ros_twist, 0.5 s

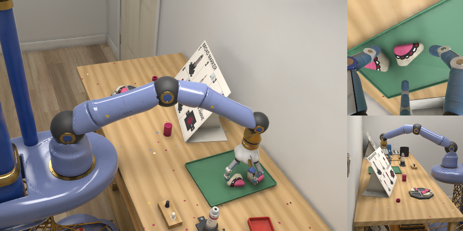R 635 -214 60, -1 0 -100, -59 81 1, 99, tips 0 -58 147, 49 29 147, -50 29 147. Base. Camera -48 -885 1053, 37 68 -64, 91 -40 10

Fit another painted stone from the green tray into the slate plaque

twist: {linear: {x: -0.002, y: -0.003, z: -0.026}, angular: {x: 0.00, y: -0.02, z: -0.03}}
gripper: {position: 0.100}
thumb: {thumb_x: 0.000, thumb_y: 0.000, thumb_z: 0.000}
index: {index_x: 0.000, index_y: 0.000, index_z: 0.000}
middle: {middle_x: -0.001, middle_y: 0.003, middle_z: 0.000}
cmd_vel: {linear: {x: 0.000, y: 0.000}, angular: {z: 0.000}}
